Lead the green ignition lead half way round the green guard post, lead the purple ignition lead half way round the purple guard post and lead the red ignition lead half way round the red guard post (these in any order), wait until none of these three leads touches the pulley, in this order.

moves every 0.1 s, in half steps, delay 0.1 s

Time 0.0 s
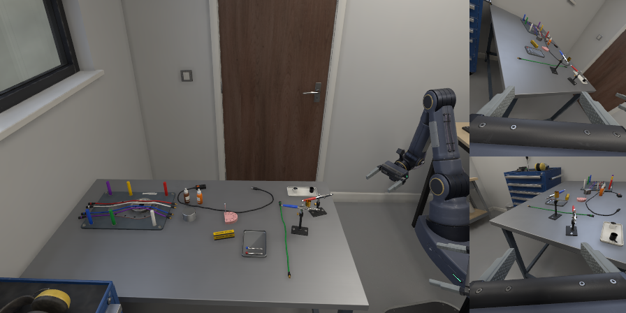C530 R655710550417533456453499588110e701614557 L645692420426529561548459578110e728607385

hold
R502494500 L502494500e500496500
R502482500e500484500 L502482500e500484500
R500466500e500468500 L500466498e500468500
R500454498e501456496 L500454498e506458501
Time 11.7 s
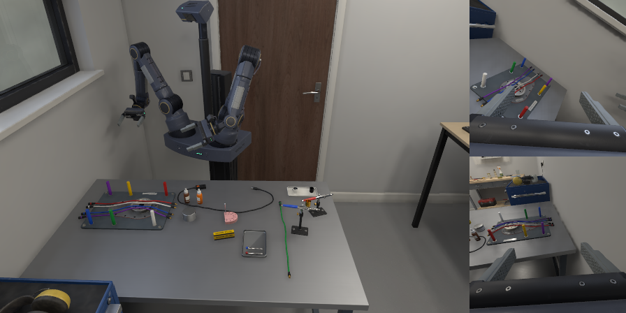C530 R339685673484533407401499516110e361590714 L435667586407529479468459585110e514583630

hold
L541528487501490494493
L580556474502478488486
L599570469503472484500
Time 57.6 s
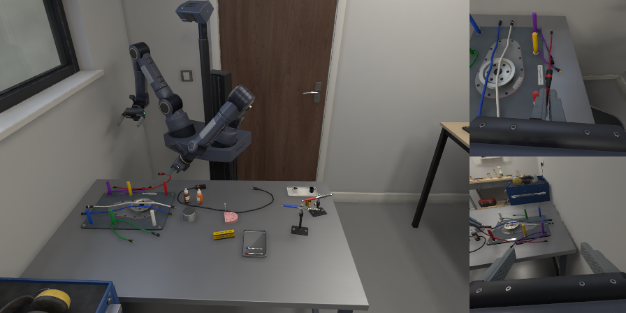C530 R339685673484533407401499516110e361590714 L412716582429569513518500598005e503615577

L466512429500494498500
L436506458498494498500
L422502494498492498500
L416502526498492500500
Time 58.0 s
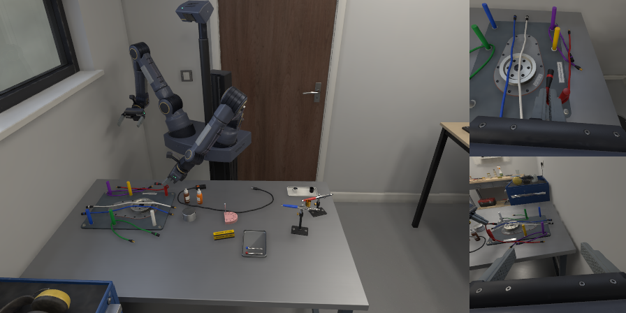C530 R339685673484533407401499516110e361590714 L404719571430570510514500599005e491616575

L417502542500492500500
L426502550500494500500
L427502554500494500500
L429504556500494500500
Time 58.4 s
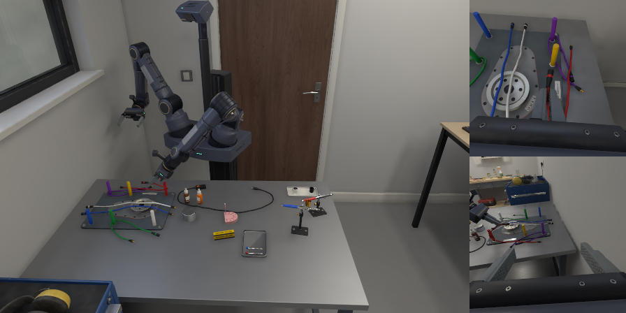C530 R339685673484533407401499516110e361590714 L388720578430571507510500600005e483621573

L429508558500494500500
L433516555500494502500
L438528552
L453544538500498500500
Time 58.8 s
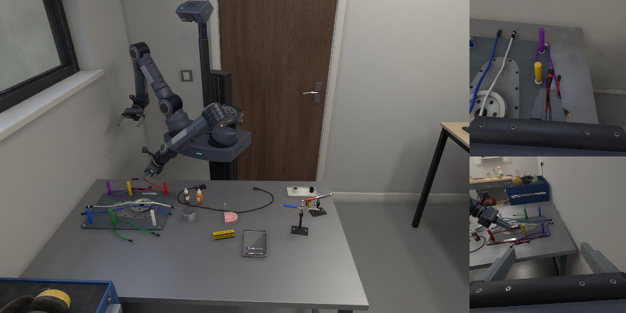C530 R339685673484533407401499516110e361590714 L373722589430571504506500600005e474633569

L464554530
L471560523
L476558518
L481542515
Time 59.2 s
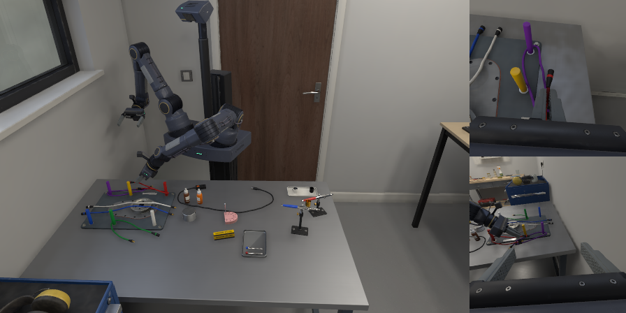C530 R339685673484533407401499516110e361590714 L363735596430571504505499600005e464652566

L481524513
L481514513
L482510511
L488506508
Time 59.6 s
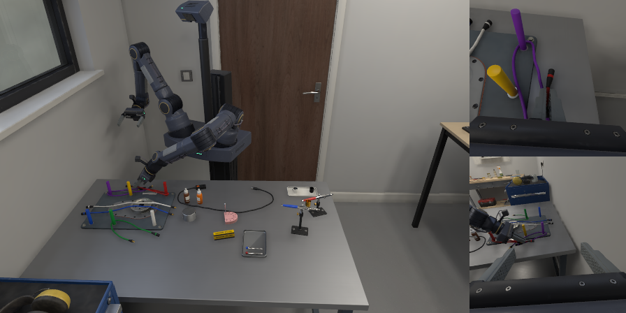C530 R339685673484533407401499516110e361590714 L359740599430571504505500600005e459657567

hold
hold
hold
hold
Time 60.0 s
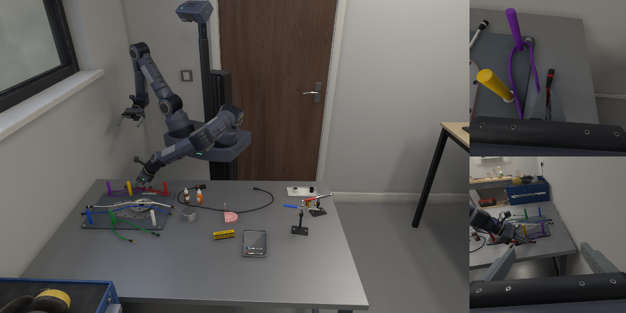C530 R339685673484533407401499516110e361590714 L358741599430571504505500600005e459658568

hold
L502498502500498502515
hold
hold
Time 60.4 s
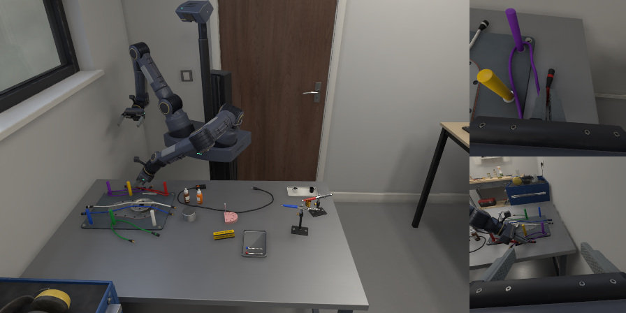C530 R339685673484533407401499516110e361590714 L358741600430571503504500600005e459659568

hold
hold
hold
hold
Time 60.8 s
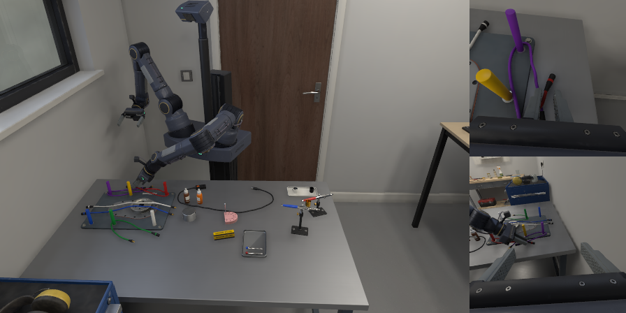C530 R339685673484533407401499516110e361590714 L358741600429571503504500600020e459659567

hold
L500498498
hold
hold
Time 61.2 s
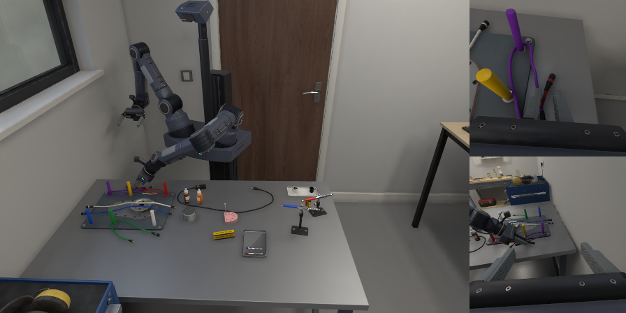C530 R339685673484533407401499516110e361590714 L358741599429571503504500600020e459659567

hold
L504468503
L504434503500500500516
L502408500
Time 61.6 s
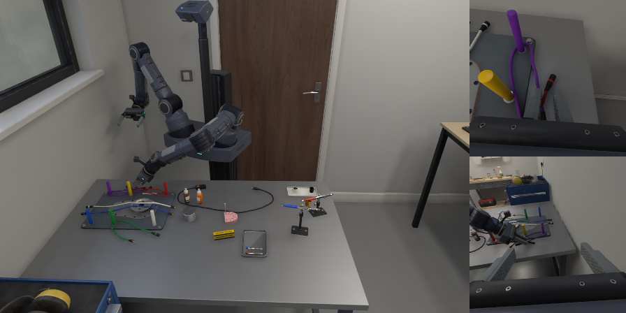C530 R339685673484533407401499516110e361590714 L358739599429571503504500600020e459657568

L504400501500502500531
L510394500
L522398500500500500537
L543406500e543398532
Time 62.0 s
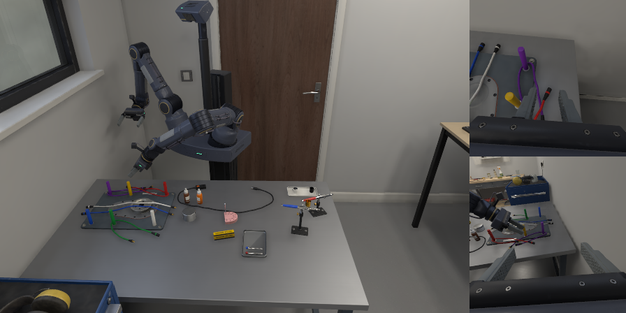C530 R339685673484533407401499516110e361590714 L359716599429571503505500600051e462629574

L559414498500500500522e561404533
L571424499e568410539
L572432497
L549458499
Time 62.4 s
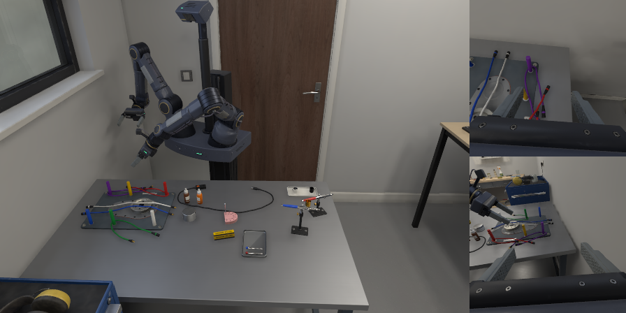C530 R339685673484533407401499516110e361590714 L369700599429571503504500600080e472614579

hold
hold
hold
hold
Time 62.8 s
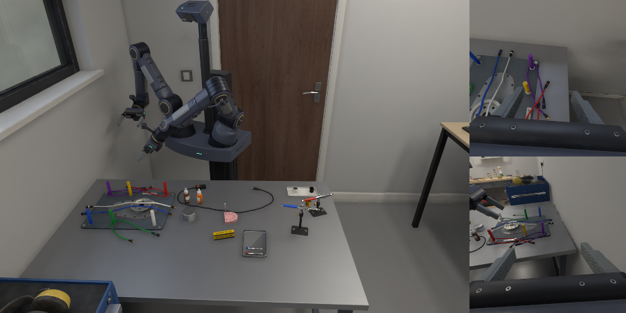C530 R339685673484533407401499516110e361590714 L375695599429571503504500600080e478607583

hold
L504498503
hold
hold
hold
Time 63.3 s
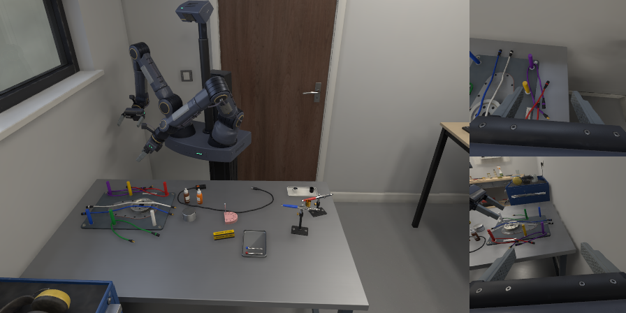C530 R339685673484533407401499516110e361590714 L375695599429571503504500600080e478607583

hold
hold
hold
hold
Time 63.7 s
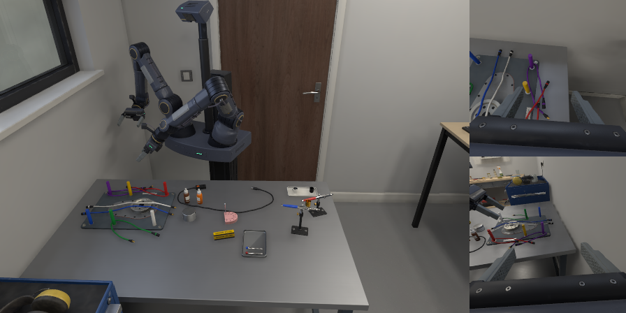C530 R339685673484533407401499516110e361590714 L375695599429571503504500600080e478607583

hold
hold
hold
hold
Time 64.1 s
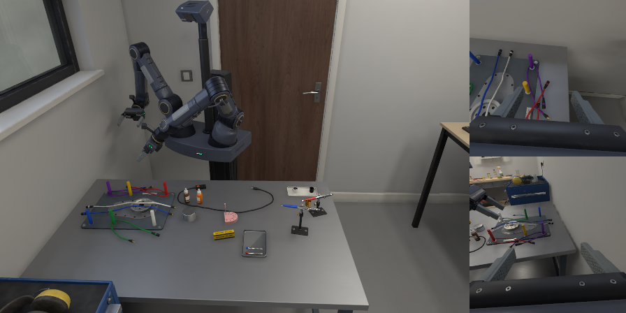C530 R339685673484533407401499516110e361590714 L375695599429571503504500600080e478607583

hold
hold
hold
hold
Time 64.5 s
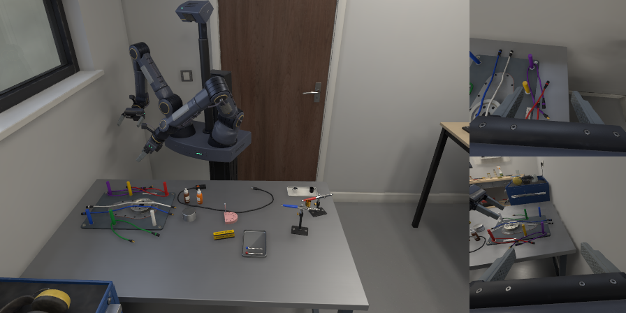C530 R339685673484533407401499516110e361590714 L375695599429571503504500600080e478607583

done
